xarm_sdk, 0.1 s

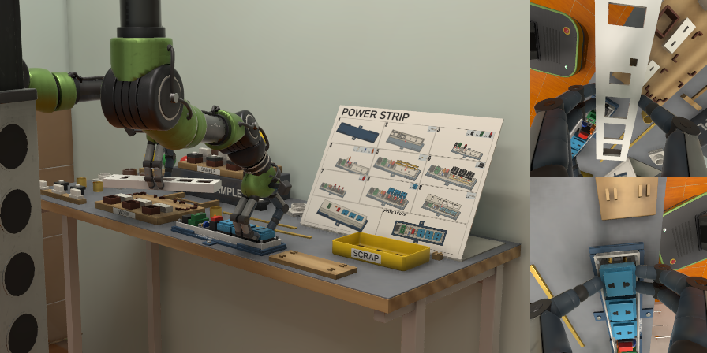R 463 -243 27, -1 0 -100, -94 35 0, 37, tips 0 -27 129, 12 27 131, -12 27 131. L 565 52 107, -1 0 -100, 99 16 -1, 51, tips 0 33 145, 12 -35 146, -12 -35 146. Base. Camera -957 -877 444, 90 40 -18, 40 -92 0
right.set_servo_cartesian([463.4, -243.4, 26.6, 179.7, -0.2, -110.5])
right.set_gripper_position(249)
right.move_thumb(0.0, -27.0, 129.1)
right.move_index(11.5, 27.0, 130.7)
right.move_middle(-11.5, 27.0, 130.8)
left.set_servo_cartesian([564.7, 52.1, 107.0, -179.6, 0.0, 99.4])
left.set_gripper_position(345)
left.move_thumb(0.0, 33.1, 144.8)
left.move_index(11.5, -35.1, 146.2)
left.move_middle(-11.5, -35.3, 146.2)
base.move(0.0, 0.0, 0.0)

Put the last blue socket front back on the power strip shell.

right.set_servo_cartesian([463.3, -243.5, 26.4, 179.8, -0.2, -110.5])
right.set_gripper_position(274)
right.move_thumb(0.0, -29.5, 129.1)
right.move_index(11.5, 29.5, 130.7)
right.move_middle(-11.5, 29.5, 130.8)
left.set_servo_cartesian([564.6, 52.0, 107.4, -179.6, 0.0, 99.4])
left.set_gripper_position(247)
left.move_thumb(0.0, -1.0, 132.7)
left.move_index(11.5, -5.4, 137.8)
left.move_middle(-11.5, -5.3, 138.2)
